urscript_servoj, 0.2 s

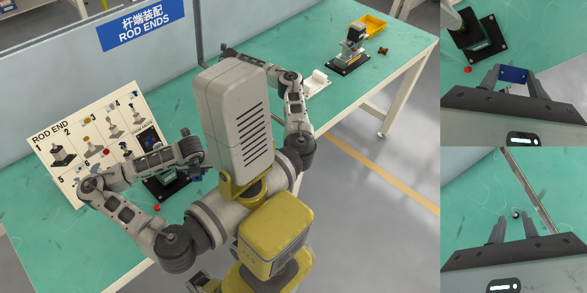R joints 90 48 -96 57 -103 58 34, 652 -443 100, 49 -17 -86, -34 -94 0, 34. L joints 84 15 -75 131 -106 99 76, 295 -25 153, 27 -21 -94, -59 -81 1, 56. Torso joints 351. Base. Camera -299 364 1100, 50 -41 -76, -66 -75 -2
servoj([1.5712, 0.8381, -1.6748, 0.9902, -1.8042, 1.0145, 0.5884]) # right
rq_move(176) # right
servoj([1.4684, 0.2600, -1.3159, 2.2803, -1.8416, 1.7204, 1.3192]) # left
rq_move(126) # left
set_torso([0.351])
set_base([0.000, 0.000, 0.0000])

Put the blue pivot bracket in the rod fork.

servoj([1.5700, 0.8386, -1.6750, 0.9902, -1.8044, 1.0129, 0.5889]) # right
servoj([1.6074, 0.3692, -1.2811, 2.2643, -1.6794, 1.7208, 1.3901]) # left
rq_move(142) # left
set_base([0.000, 0.000, -0.0003])
